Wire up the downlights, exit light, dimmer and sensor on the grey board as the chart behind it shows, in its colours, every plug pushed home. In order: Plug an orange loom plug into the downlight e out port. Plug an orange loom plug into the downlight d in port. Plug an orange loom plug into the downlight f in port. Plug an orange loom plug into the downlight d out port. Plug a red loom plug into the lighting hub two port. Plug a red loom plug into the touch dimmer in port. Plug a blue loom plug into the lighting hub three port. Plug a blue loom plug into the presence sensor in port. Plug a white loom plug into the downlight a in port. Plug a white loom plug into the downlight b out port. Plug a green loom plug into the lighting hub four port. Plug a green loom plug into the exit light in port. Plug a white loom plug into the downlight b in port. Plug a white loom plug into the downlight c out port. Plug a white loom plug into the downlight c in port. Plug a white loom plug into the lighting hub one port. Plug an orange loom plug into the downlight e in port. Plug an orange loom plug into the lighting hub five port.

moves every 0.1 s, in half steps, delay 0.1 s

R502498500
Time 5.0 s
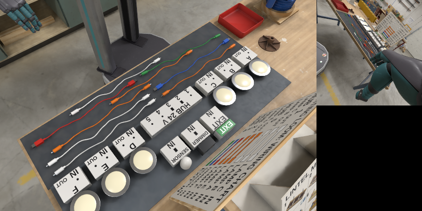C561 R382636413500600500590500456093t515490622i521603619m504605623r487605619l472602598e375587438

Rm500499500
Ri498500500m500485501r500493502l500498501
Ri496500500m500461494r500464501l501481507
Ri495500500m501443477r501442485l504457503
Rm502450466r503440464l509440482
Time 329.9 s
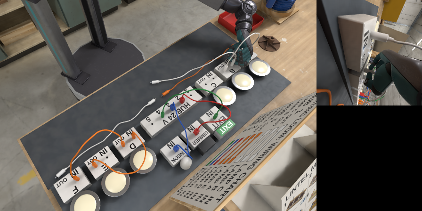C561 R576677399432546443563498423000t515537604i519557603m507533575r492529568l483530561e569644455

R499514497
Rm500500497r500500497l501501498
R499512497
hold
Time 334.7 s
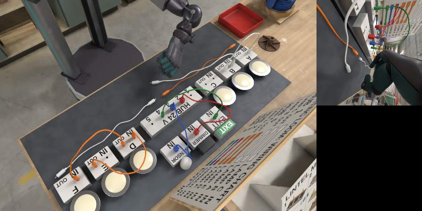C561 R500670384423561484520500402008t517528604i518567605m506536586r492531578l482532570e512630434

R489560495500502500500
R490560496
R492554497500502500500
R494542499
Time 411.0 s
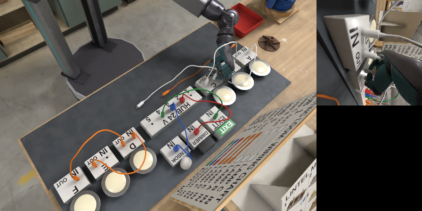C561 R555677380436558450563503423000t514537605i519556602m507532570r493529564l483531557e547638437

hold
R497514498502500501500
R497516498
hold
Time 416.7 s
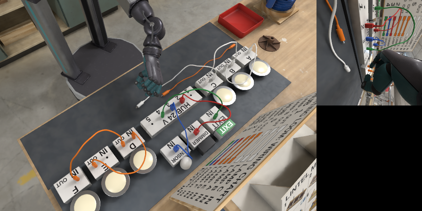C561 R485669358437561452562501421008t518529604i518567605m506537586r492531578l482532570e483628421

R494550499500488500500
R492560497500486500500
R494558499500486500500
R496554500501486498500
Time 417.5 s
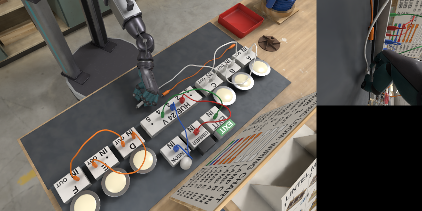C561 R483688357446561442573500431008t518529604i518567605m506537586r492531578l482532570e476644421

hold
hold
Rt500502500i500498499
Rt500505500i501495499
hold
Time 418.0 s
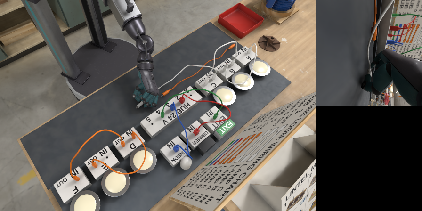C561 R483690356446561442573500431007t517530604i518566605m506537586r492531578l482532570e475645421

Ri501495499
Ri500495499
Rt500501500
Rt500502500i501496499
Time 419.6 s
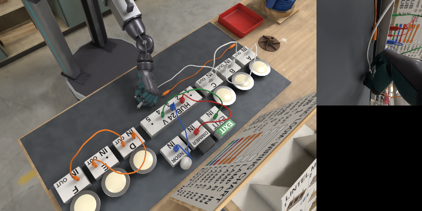C561 R483690357446561442573500431000t517537604i519559603m507533576r492529569l483530559e475645421

Rt502511493i502488493m500499496r500500496
Rt502513491i502487492m500500496l500501499
Rt502515490i502486491r500500497
Rr500500497
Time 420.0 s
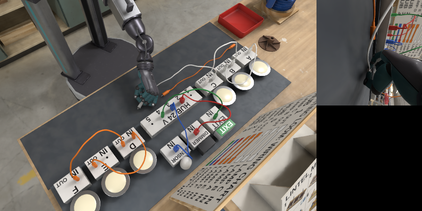C561 R483689356446561443573500431000t517537603i522558603m507532571r492528566l483531557e475645421

Rm500500499
Rl501499504
hold
Rl501500504
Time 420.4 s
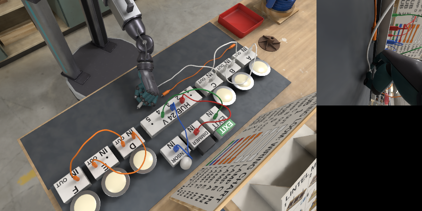C561 R483690357446561442573500431000t517537604i519558603m507532570r493528565l483530558e475645421

Rl502500504
Rl502500504
Rl502500504
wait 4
R501500498
R501494498
R501488498
R500482500
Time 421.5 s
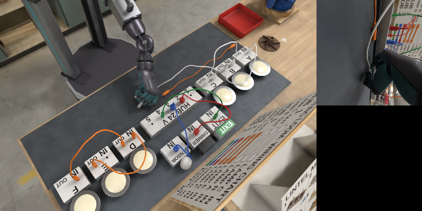C561 R483689356446561443573500431000t517537604i519558603m507532570r493528565l483529561e475645421

R500480500500504496500
R501476498498508492500
R501468498498512485500
R502458501498518480500
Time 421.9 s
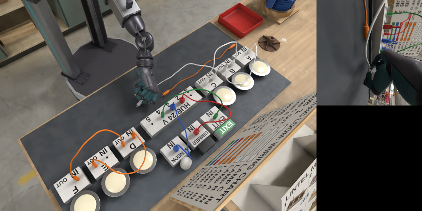C561 R482685356446563444571497429000t517537604i519558603m507532570r493528565l483529561e475641421

R505454503499522476500
R512458507498524473500
R518468513496524472500
R524482517496524472500
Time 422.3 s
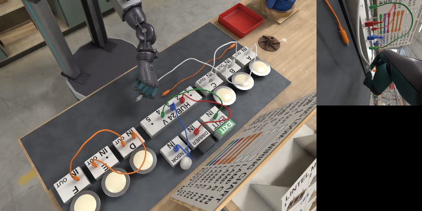C561 R484676358450572451557485420000t517537604i519558603m507532570r493528565l483529561e477633422

R528488520498524473500
R531490522498526473500
R529490522498526473500
R530490523496524472500
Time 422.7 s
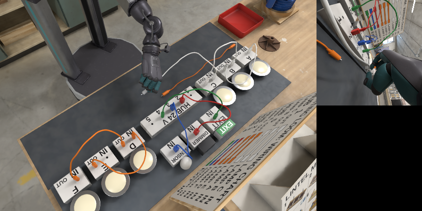C561 R489673362458580458537472411000t517537604i519558603m507532570r493528565l483529561e483630426

R529492522496524472500
R529492522498524473500
R529492522499524471500
R530492523499524471500
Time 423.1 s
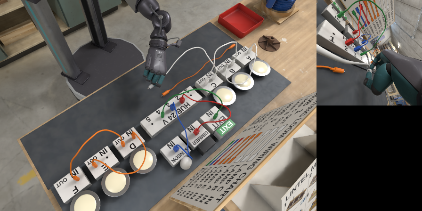C561 R496671368469587462513465407000t517537604i519558603m507532570r493528565l483529561e488628430

R530492523499526471500
R530492523498526473500
R529492522498524473500
R527492524499524471500
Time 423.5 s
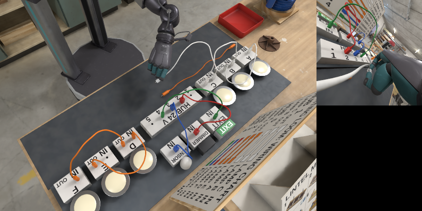C561 R503669373481592465487463408000t517537604i519558603m507532570r493528565l483529561e495626433

R527492521499524471500
R530492516496524472500
R530492505496526472500
R529494495499524471500
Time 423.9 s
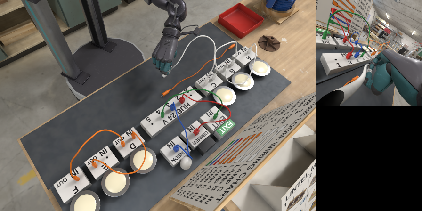C561 R509667378496594465463466413000t517537604i519558603m507532570r493528565l483529561e500624436

R528496485499524471500
R531494477499524471500
R532494475499524471500
R529496476498524473500
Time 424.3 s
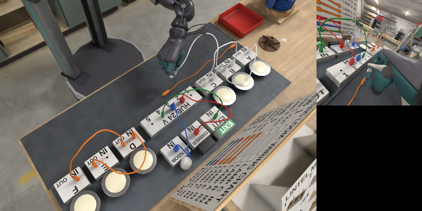C561 R516666375509593463441475423000t517537604i519558603m507532570r493528565l483529561e506622432

R529496476496526472500
R530496474497524470500
R530494474499524471500
R529496476498524473500
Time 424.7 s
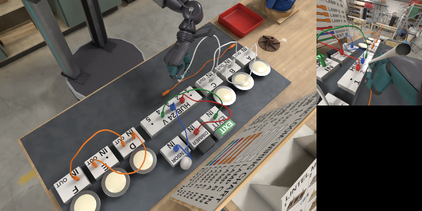C561 R523665370522588458424489436000t517537604i519558603m507532570r493528565l483529561e512621426

R531504477498524473500
R528512477498522473500
R524522480499520476500
R519532484497516482500
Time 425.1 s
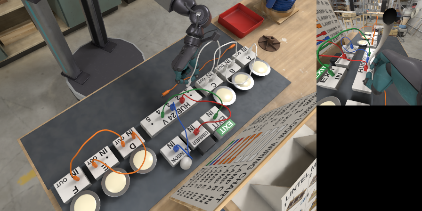C561 R529665364532582452413505451000t517537604i519558603m507532570r493528565l483529561e518620420

R514532490498510487500
R509524494500506493500
R505514496
R503506499501500498500
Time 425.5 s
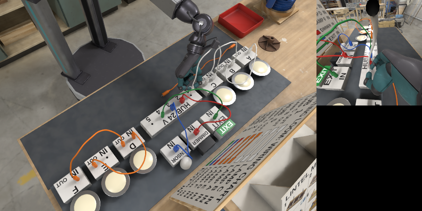C561 R532671362535578448410513459000t517537604i519558603m507532570r493528565l483529561e521625418

R500502500
R500500500500500500500
hold
hold
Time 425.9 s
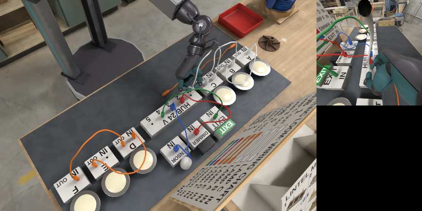C561 R533672362536578448410514459000t517537604i519558603m507532570r493528565l483529561e521626418

R498506499
R498510499
R500510500499502502500
R500508500
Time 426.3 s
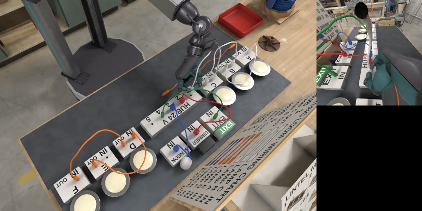C561 R533673362536578448410514459000t517537604i519558603m507532570r493528565l483529561e521627418

R501508498
R501506498
R501506498
R500508500
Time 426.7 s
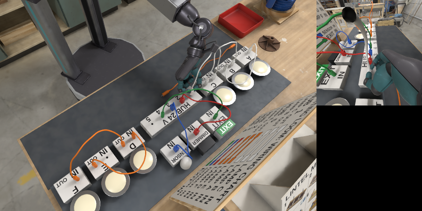C561 R533675362535578447409513460000t517537604i519558603m507532570r493528565l483529561e521629418

R500508500
R501508498
hold
R499506497
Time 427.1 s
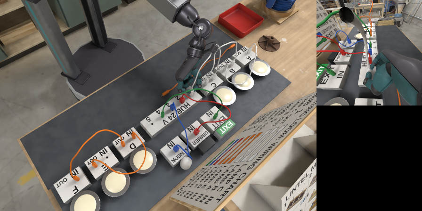C561 R533676362535578447409513460000t518537604i519558603m507532570r493528565l483529561e521629418

hold
hold
R501506498t500503499i501497499m499504517r498503512l499503509
R501510498t501511494i502491495m500503513r499502509l500502507
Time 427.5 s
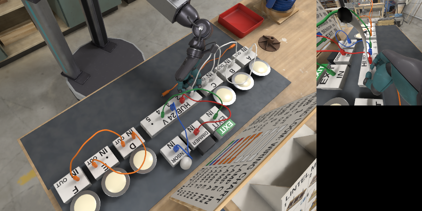C561 R532676362535578447409513460000t518537604i519558603m507532570r493528565l483529561e521630418

R501514498t502518489i504485490m500501506r499501502l501502501
R501514498t502520487i503482488m500499496r500499496l502500496
R501514498
R502516497i504484489m500499496r500499496l501500496
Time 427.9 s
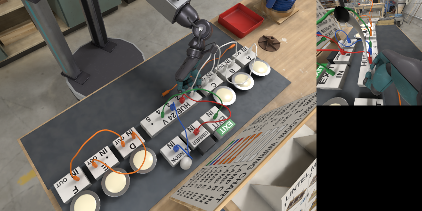C561 R532677362535578447409513460000t519537604i519558602m507534580r492530572l482531565e521630418

R502514497m500499496r500499496l501500496
R501514498m500499496r500499496l501500496
R501516498m500499496r500500496l501500496
Rm500499496r500500496
R501516498
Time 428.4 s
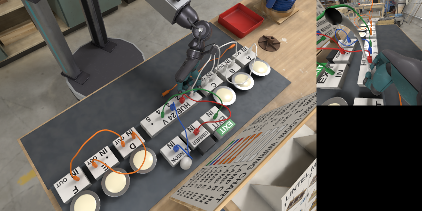C561 R532678362535577447410513459000t519536604i519558602m507532573r492529566l483531558e521631418

Rm500500497
hold
R502514497
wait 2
R501502498t501511494i502491495
Rt500500499i500501500r500500501
Rt500499500r500500501
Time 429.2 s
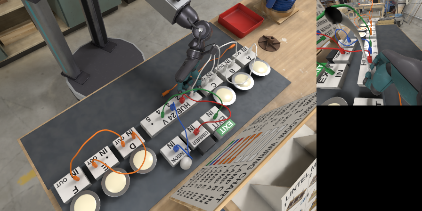C561 R532678362535578448409513460000t519536604i519558602m507532570r492528564l483531557e521631418

Rt500499500r500500499
Rt500499500i499500500r500500499
Rt500498500i500501500
Rt499495500i499505501m500500501r500500501l500500501
Rt499491501i499509502m500500503r499501505l500500502
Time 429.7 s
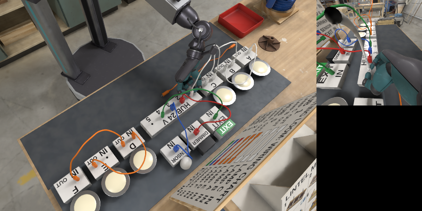C561 R532678362535578447409513460000t519535604i519560603m507532570r493528564l483531557e521631418

Rm500502511r499501505l500501509
R501500498t499497500m500502508l500500506
R498492503t499499499i499502501m500503509r500501503l500500506
R490474513t499497500i499504501m500503508r500501503l500500505
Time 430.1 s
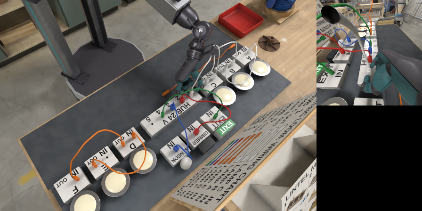C561 R533678362535578447409513460010t518526605i518568604m507533578r492529570l482531563e521631418

R480456528t499493501i499507500m500501503r500501503
R468446544t499491503i499510501m499501503r499501503
R455446557t498489506i498510506m499501502r499501503l500501502
R443456569t498489510i498511511r499501503l500501502
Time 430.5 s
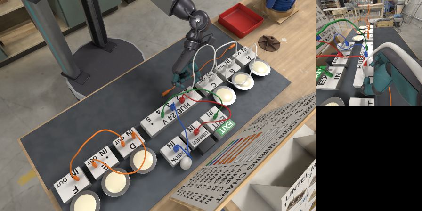C561 R528670368535578448410513460021t517520606i517576605m507535584r492531575l482531567e517624423

R441468569500496504500t499490512i499510514l501501502
R444476564503490511500t500494509i500504510r500500501l501501502
R457484546503486518500i500502504
R478494520503480525500t500498502i500501501l500501501
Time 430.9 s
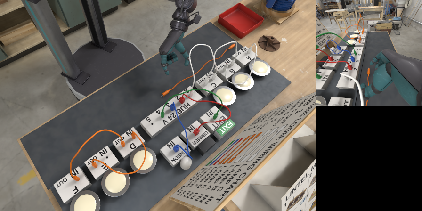C561 R516662382534579449411510456041t515507619i515589621m506536586r491532578l482532570e504617438

R496500500505478529500
R500502493505478529500
R500502493504476528500
R499502494504476528500
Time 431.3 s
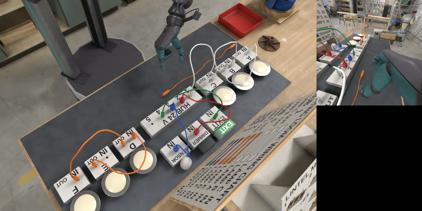C561 R513661385525586456418495443043t515505621i515590622m506536586r491532578l482532570e502616440

R499502494505476529500
R499502494505476529500
R501502494504476528500
R501502494504476528500
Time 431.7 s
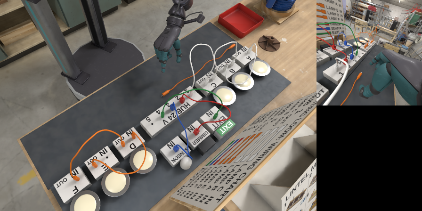C561 R512661384513592464432481429043t515505621i515590622m506536586r491532578l482532570e503617440

R500502496504478528500
R500500496505478526500
R500500496505476526500
R499502494504476528500
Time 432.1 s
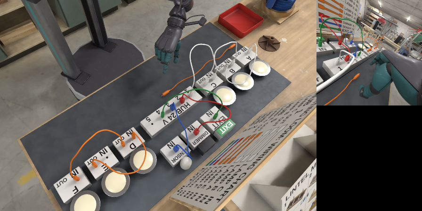C561 R511662383499595468451472418043t515505621i515590622m506536586r491532578l482532570e503618439

R500502496504476528500
R500502496504476528500
R500502496504476528500
R500502496504478528500
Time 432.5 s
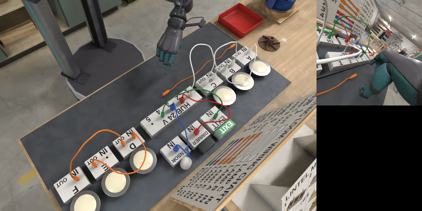C561 R511662383485594470474466410043t515505621i515590622m506536586r491532578l482532570e503619439

R499504497506478528500
R499504497506476528500
R500504496504476528500
R500504496504476528500
